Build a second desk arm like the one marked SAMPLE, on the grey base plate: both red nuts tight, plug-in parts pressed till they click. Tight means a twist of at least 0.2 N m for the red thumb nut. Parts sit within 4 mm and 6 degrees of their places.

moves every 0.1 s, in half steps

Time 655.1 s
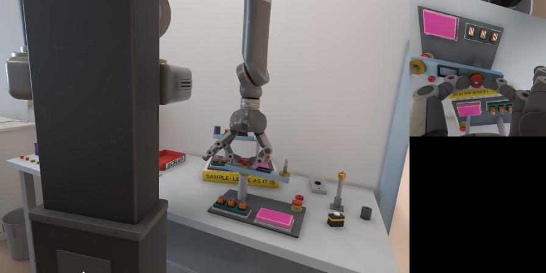C513 R531569445498600501404497528021t500474657i530618662m500519658r470616664e521403430

Rt500508497i500492506m500493497r500493505
Ri500492506m500493498r500495504
R498498502500504500500i500492505r500496503
Ri500492505r500495503
Ri500492505m500493497r500497502
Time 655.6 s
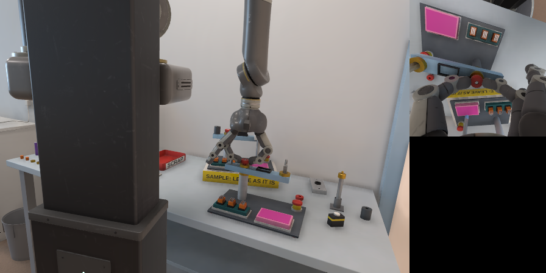C513 R532569445498600501404498527020t500475657i530607670m500519659r470609670e521403430

R498500502500506500500i500492505
R498500502500534500500i500493504r500497501
R496500503500566500500i500496502r500498501
R498500502500590500500r500497501
R498500502500606500500i500498500r500495502
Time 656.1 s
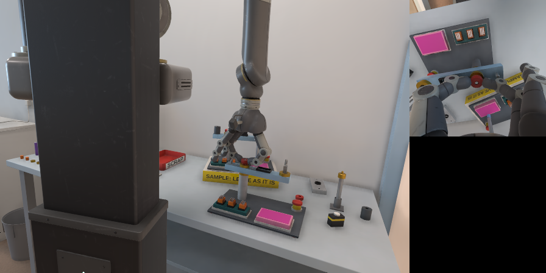C513 R532569445498600502424497565020t500475657i530599675m500518658r470605672e520403431

R498500502500612500500
R498500502498614500500i500497501r500494503
R500500502498614500500i500497501r500494503
R500500502500612498500
R500500502500612498500
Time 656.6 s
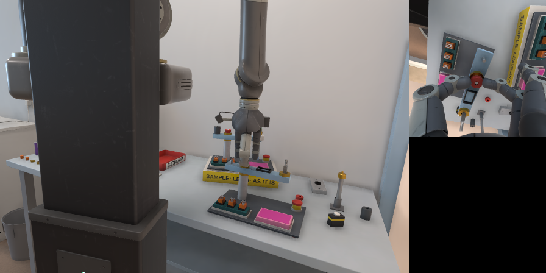C513 R532569445501600502532498595020t500475657i530594676m500518658r470595676e518402435

R500500500500612500500
R500500500500612500500
R500500500500610500500
R500500500500598500500
R498500500500578498500t500505498m500494497
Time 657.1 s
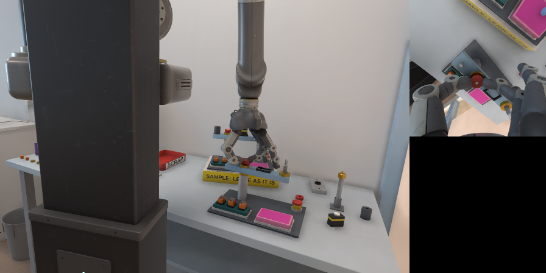C513 R533569445502600501595498532020t500475657i530594676m500519659r470595676e516402439

R498500500500542498500t500502499m500498499
R498500500500506500500t500499500m500501500
R498500502500468500500t500497500m500501500
R500500502500436500500t500496500m500502500
R498500502500412500500
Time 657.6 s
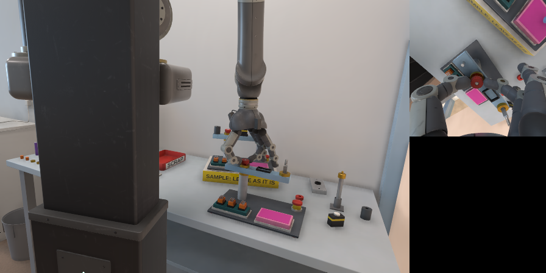C513 R532569446503600501588497548026t500473657i530594676m500522659r470595676e516402439

R498500500500398500500i500502499m500502500r500502499
R500500500498392500500i500504498r500504498
R498500500498392500500t500501500i500517491r500516491
R498500500500392500500t500501501i500520489m500502501r500519489
R498500500500392500500r500518488
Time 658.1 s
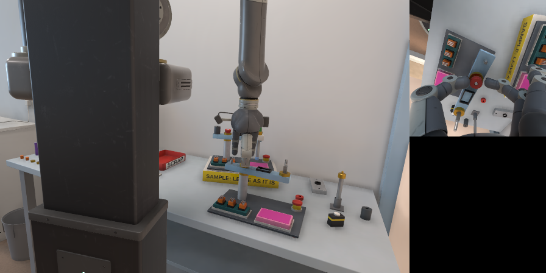C513 R532569446501600502500498600028t500472658i530611667m500524659r470611668e518402435

R500500500500392502500i500511492r500511492
R498500500500392502500t500505500i500512491m500496500r500511491
R500500500500392500500t500501500m500496500
R500500500500396500500t500503499i500504497m500497499r500504497e502500498
R498500500500408500500t500505497i500494504m500495497r500495504
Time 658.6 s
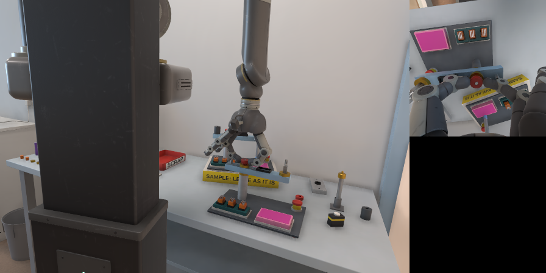C513 R531569445498600501415497553024t500473658i530624658m500521659r470623658e521403431

R498500502500420500500t500507497i500493506m500492496r500492506
R498500502500458500500i500492506m500493497r500492506
R498500502500498500500t500508497i500492506m500493497r500492506
R498500502500536500500t500508497i500492506m500493497r500492505
R498500502498566500500i500492505r500492505
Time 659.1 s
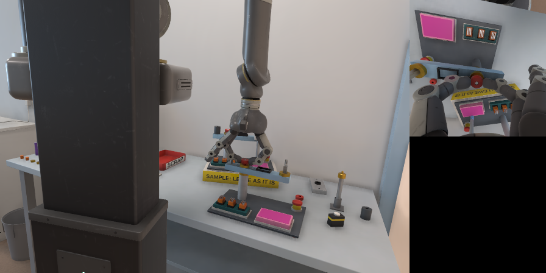C513 R532569445498600501410497543020t500475658i530611668m500519658r470610667e521403430

R498498502498590500500i500492505r500492505
R499498504500608500500i500492505r500492504
R499500504500614498500i500492505r500493504
R498500502500612498500i500492504r500493504
R500500502500612500500
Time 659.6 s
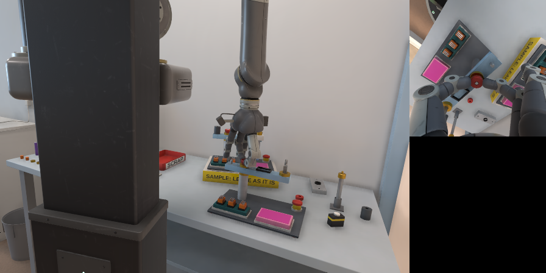C513 R532569445500600502478498598020t500475658i530600674m500519658r470601673e519403434

R500500502500614500500r500495503
R500500502500614500500i500497501r500495502
R500500502500612500500
R500498500500612500500
R500500500500610500500
